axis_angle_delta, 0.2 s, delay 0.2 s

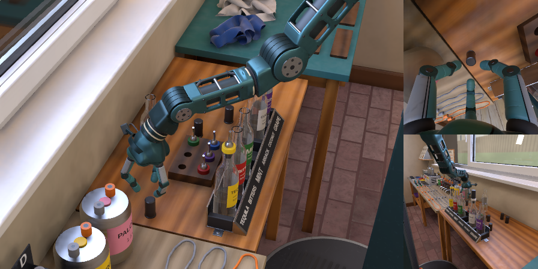R 438 384 100, 0 0 -100, -78 -63 0, 42, tips 0 -30 153, 26 15 152, -25 15 153. Base. Camera -208 1405 1174, 36 -71 -60, -88 -46 3

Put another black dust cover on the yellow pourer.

position: 0.0 0.0 -2.5; rotation: 0.78 -0.61 -0.12 0.1; gripper: 4.3; thumb: 0.0 0.0 0.0; index: 0.0 0.0 0.1; middle: 0.0 0.0 0.0
base: 0.0 0.0 0.0
